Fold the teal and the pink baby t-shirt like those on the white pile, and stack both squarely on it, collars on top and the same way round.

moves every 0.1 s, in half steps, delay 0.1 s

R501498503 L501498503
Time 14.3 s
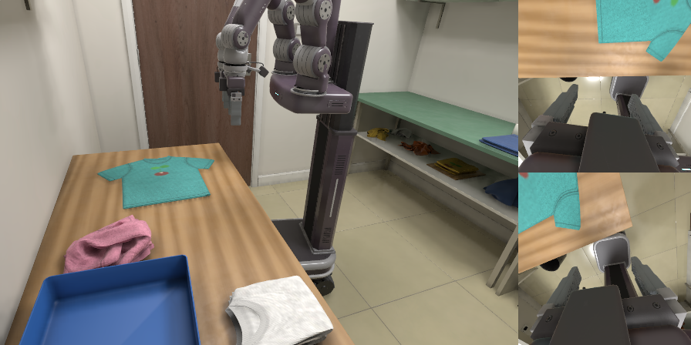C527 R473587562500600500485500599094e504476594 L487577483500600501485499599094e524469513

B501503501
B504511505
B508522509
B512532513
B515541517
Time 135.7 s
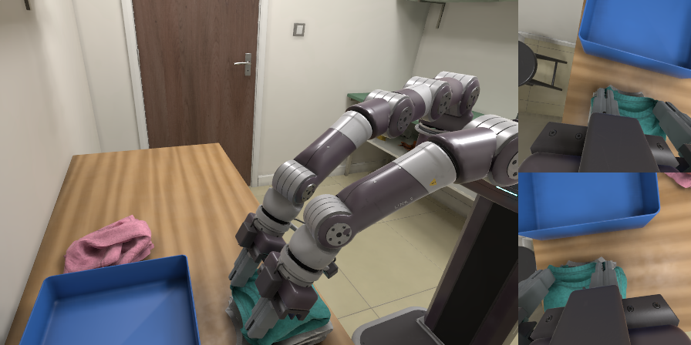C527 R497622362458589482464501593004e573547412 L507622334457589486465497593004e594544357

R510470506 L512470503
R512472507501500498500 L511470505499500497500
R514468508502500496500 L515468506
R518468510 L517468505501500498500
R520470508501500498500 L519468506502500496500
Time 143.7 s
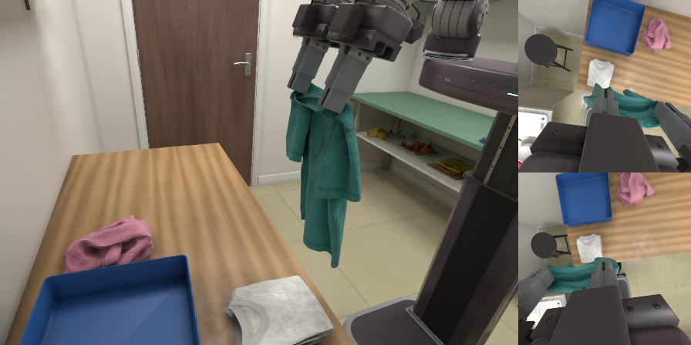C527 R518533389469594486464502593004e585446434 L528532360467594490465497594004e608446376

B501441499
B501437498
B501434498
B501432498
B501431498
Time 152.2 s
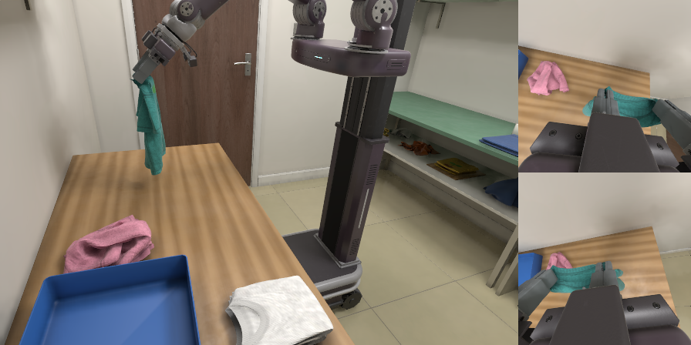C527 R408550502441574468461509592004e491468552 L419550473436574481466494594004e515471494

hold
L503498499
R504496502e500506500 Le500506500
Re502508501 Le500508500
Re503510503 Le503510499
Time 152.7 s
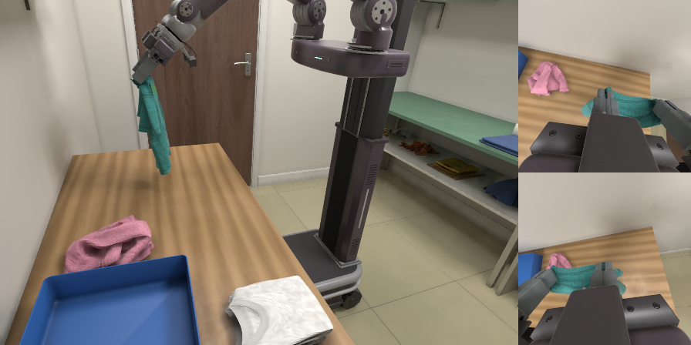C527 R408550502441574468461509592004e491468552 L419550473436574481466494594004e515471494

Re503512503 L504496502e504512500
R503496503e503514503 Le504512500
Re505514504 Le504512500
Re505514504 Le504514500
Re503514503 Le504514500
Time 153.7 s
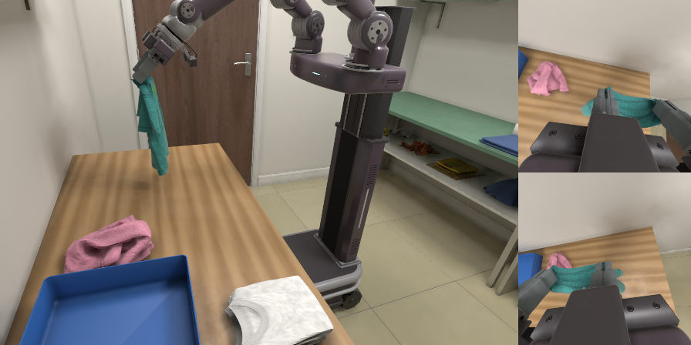C527 R408550502441574468461509592004e494474554 L419550473436574481466494594004e518476495

Re503514503 L504496500e504514500
Re503514503 Le503514499
Re501514503 Le503514499
Re501514503 Le502514501
Re503514503 Le502514501
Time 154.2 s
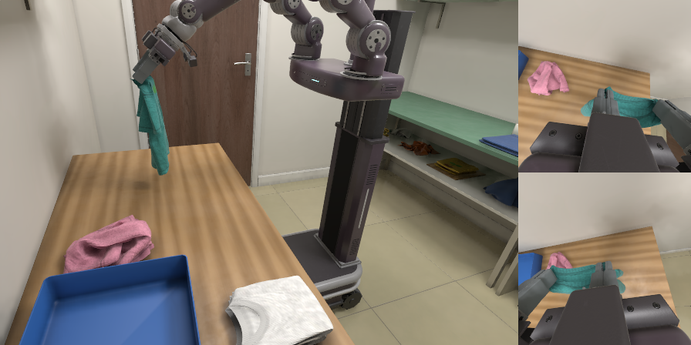C527 R408550502441574468461509592004e495476555 L419550473436574481466494594004e519479495

Re503514503 Le502514501
Re501514503 Le502514501
Re501514503 Le500514500
Re501514503 Le500514500
Re501514503 Le502516501
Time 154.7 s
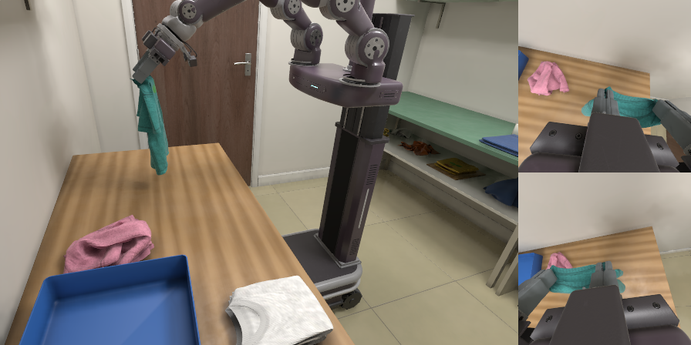C527 R408550502441574468461509592004e496479556 L419550473436574481466494594004e520481495

Re501516503 Le502516501
Re503516503 Le502516501
Re501516503 Le500516500
Re501516503 Le500516500
Re501516503 Le500516500
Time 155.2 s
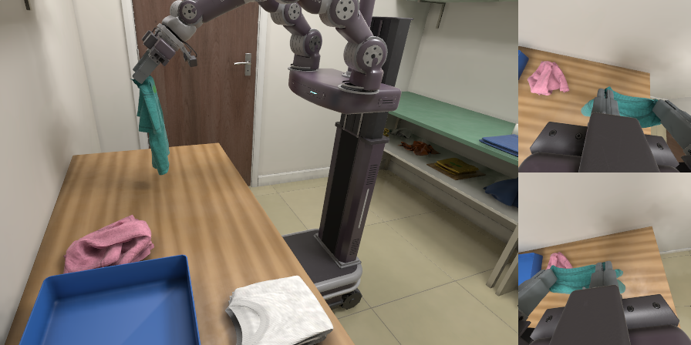C527 R408550502441574468461509592004e497483556 L419550473436574481466494594004e521484495

Re501516503 Le500516500
Re501516503 Le500516500
Re501518503 Le500518500
Re501518503 Le502518501
Re501518503 Le500518500
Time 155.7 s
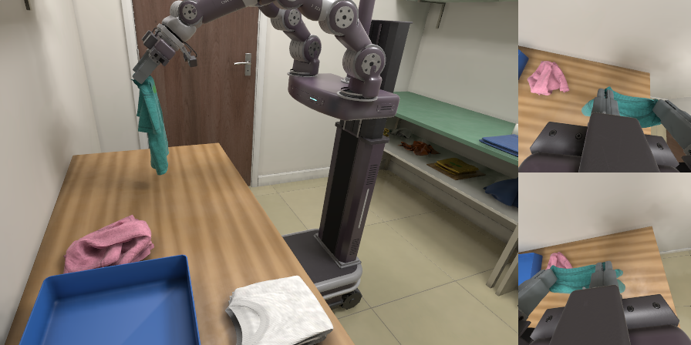C527 R408550502441574468461509592004e498486557 L419550473436574481466494594004e522488495

Re501518503 Le500518500
Re501520503 Le500520500
Re501520503 Le500520500
Re501520503 L503498499500498500500e500520500
R504496502e501520503 L503498499e500520500
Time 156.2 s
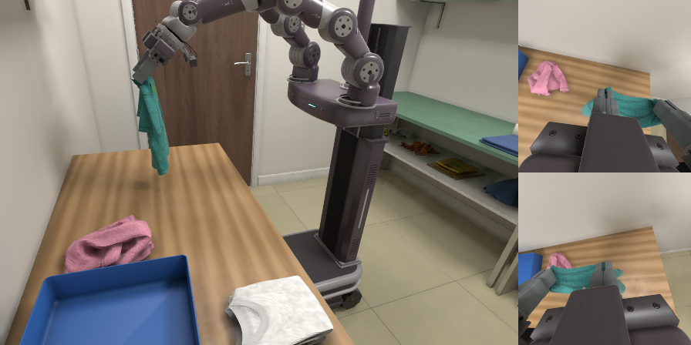C527 R408550502441574468461509592004e499490557 L419550473436574481466494594004e523492495

Re501522503 Le500522500
Re499524502 Le500524500
R501498503e499524502 Le500524500
Re499522502 Le500520500
Re497514501 Le498514499
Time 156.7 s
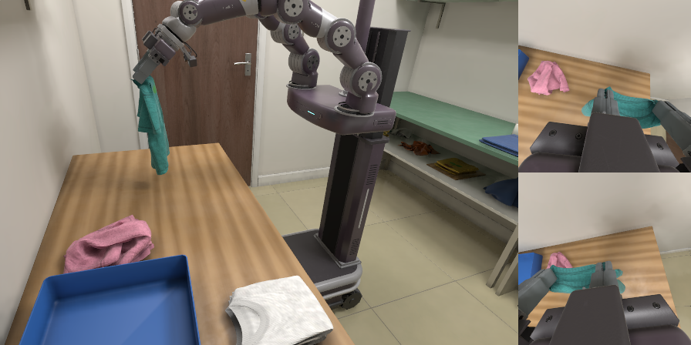C527 R408550502441574468461509592004e500496558 L419550473436574481466494594004e524497495

L504500502
Re497504501 Le498504499
hold
hold
hold
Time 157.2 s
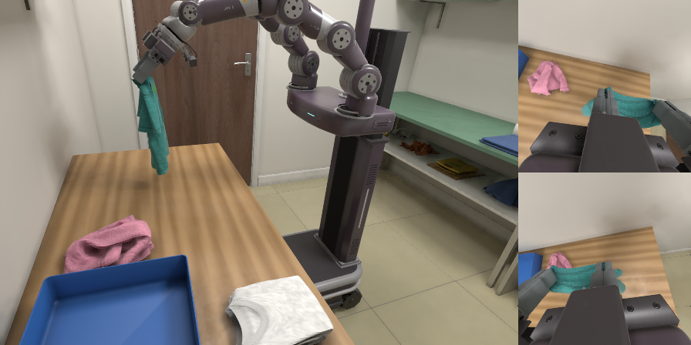C527 R408550502441574468461509592004e500497558 L419550473436574481466494594004e524498496

hold
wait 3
B504500500
B513500500
B525500500
B537500501
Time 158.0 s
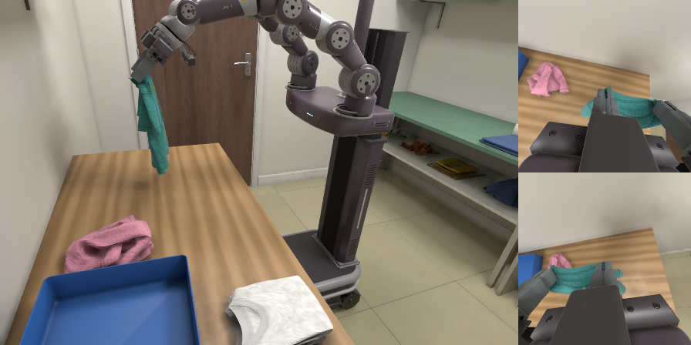C527 R406549501440573468461509592004e498497557 L417549472435574481466494594004e522498495

B546500501
B551500501
B552501501
B550501501
B544500500
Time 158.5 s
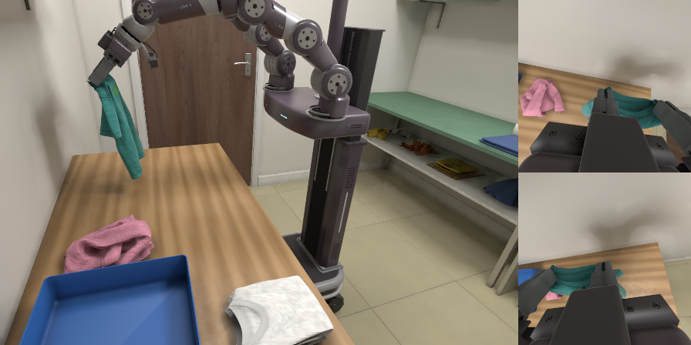C527 R380551490441574468461509592004e475497548 L391550461436574481465494594004e499499485

B537500500
B526500501
B514500501
hold
hold
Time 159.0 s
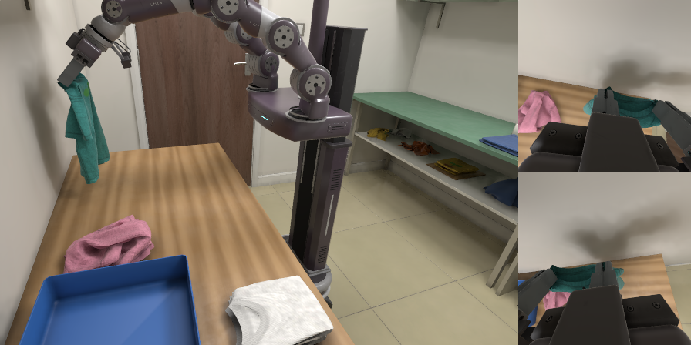C527 R366551484441574468461509591004e459496542 L377550456436574481465494594004e484498479

hold
hold
hold
hold
hold
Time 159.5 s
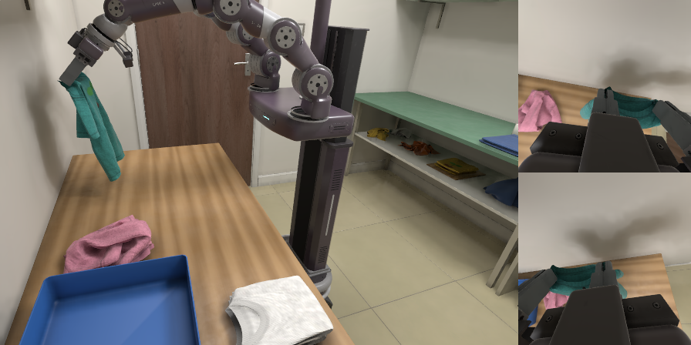C527 R367550485441574467461509591004e459497541 L378550456436574481465494594004e483498479

hold
hold
R502498501 L502498501
hold
hold
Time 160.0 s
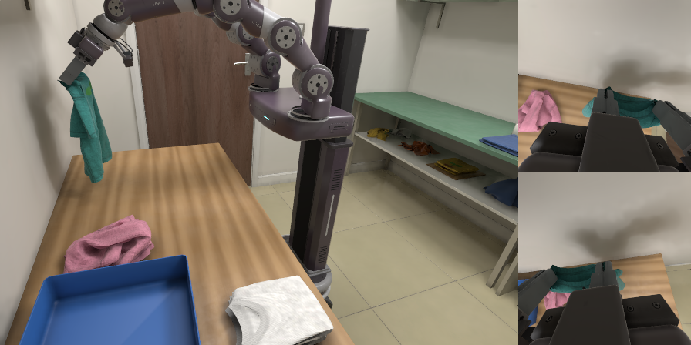C527 R367550484441574467461509591004e459497541 L378550456436574481465494594004e483498479

hold
hold
hold
hold
R506522516 L507522514
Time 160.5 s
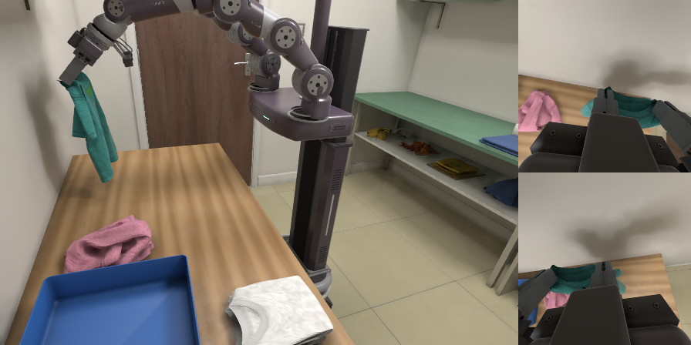C527 R367550484441574467461509591004e459497541 L378550456436574481465494594004e483498479

R512544529 L513544525
R519544532 L519548527500502500500
R523536527 L525538523
R528528520501500498500 L530528517499500497500
R534520516503500497500 L536520513500500496500
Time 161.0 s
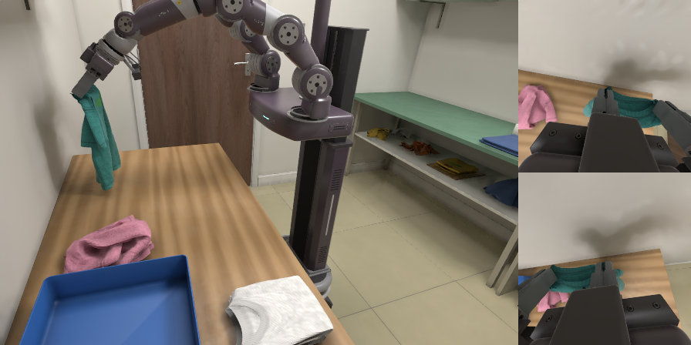C527 R371560491441574467461509591004e461494544 L382560462436574481466494594004e485497481

R539514516504500495500 L540516514
R541510515504500495500 L541512515502500496500
R545510517502502494500 L546510515500500494500
R544510518502500494500 L548510516500500494500
R544510518504500495500 L547512517502500494500
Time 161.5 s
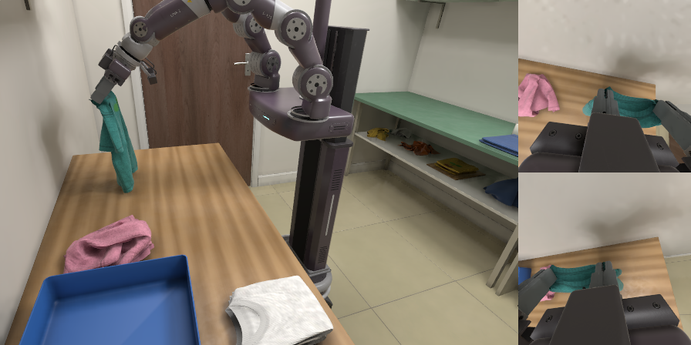C527 R382564495444577469461509592005e466489547 L392564466438577482466495594004e491493483

R544512518504500495500 L545514517502500494500
R545516517505500493500 L546518515501500492500
R544520518506500492500 L546522515502500490500
R544522518506500492500 L546524515503500488500
R545526517506500492500 L546524515503500488500
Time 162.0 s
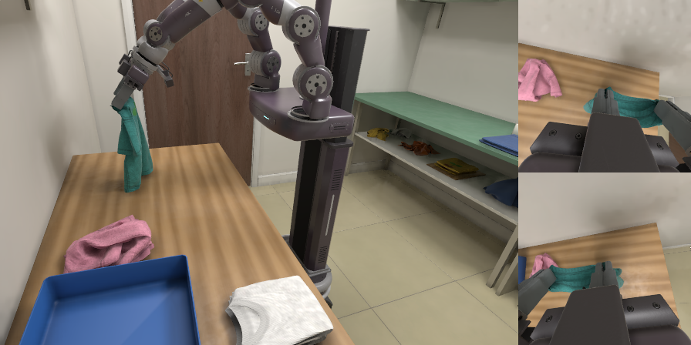C527 R393569499448581472462508592005e471485549 L404569470443581484466495594004e497488485

R547528517506500490500 L548528516502500490500
R546528519505500489500 L547530517502500490500
R544530518506500492500 L547532517503500488500
R544532518506500492500 L548532516503500488500
R544532518506500490500 L546532515502500490500
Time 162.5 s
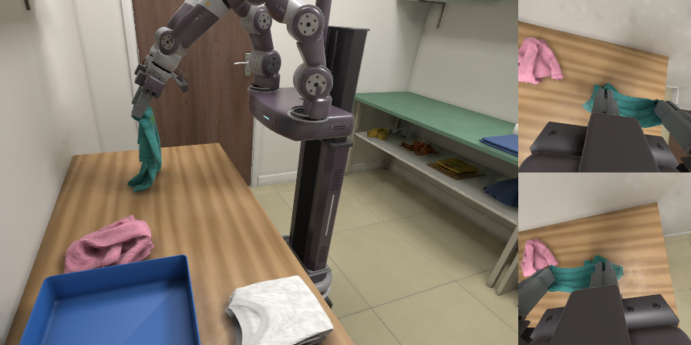C527 R405577504455586475462507592005e475484550 L416577475451586486465495594004e500487486

R544532518506500490500 L546532515502500490500
R543534516506500490500 L546536515503500488500
R543534516506500490500 L543534516503500488500
R542536518507500488500 L543536516502500486500
R541534517507500488500 L544536514502500486500
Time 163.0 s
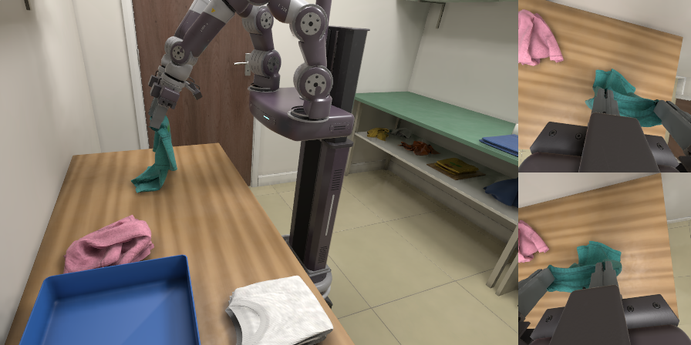C527 R417587508463591480463506593005e476484549 L427586479460591489465496593004e501487488

R541536517506500490500 L542538513503500488500
R541538517506500490500 L542538513503500488500
R541540517507500488500 L541538515504500486500
R541540517507500488500 L541540515504500486500
R539540516506500490500 L542542513503500488500
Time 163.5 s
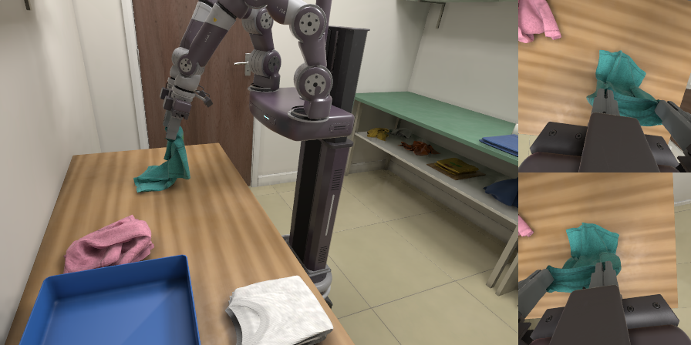C527 R427597512473595485463504593005e475486547 L437597483471595492464497593004e500489489

R537538515506500490500 L538540512503500488500
R524524510 L527526507
hold
R503500503
hold
